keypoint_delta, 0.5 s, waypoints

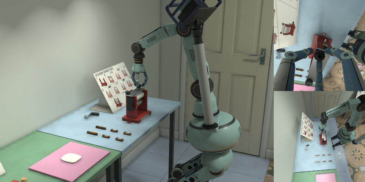R 9 633 2156, 0 100 -1, 76 -1 -65, 39, tips 0 -28 147, 24 14 147, -24 14 147. Base. Camera 835, 0 30 95, 100 1 0

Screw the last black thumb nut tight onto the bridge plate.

R500500500511500496490500504t500505500i496498500m505497500 B500500500
